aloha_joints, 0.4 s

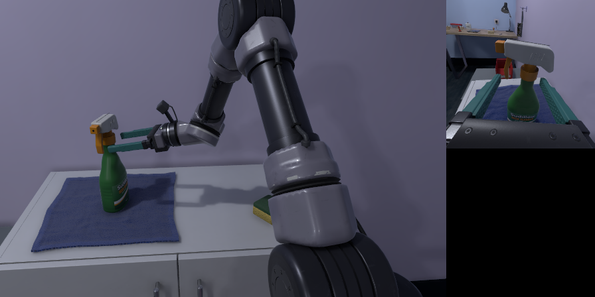R joints 72 41 6 105 -56 -74 -127, 667 -635 225, 98 -6 -21, -6 -100 0, 80. Camera 344 260 639, 4 -90 -43, -100 -5 1
[1.264, 0.717, 0.098, 1.840, -0.977, -1.296, -2.217, 1.00]

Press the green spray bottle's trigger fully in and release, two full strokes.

[1.213, 0.750, 0.103, 1.783, -0.965, -1.252, -2.216, 1.00]
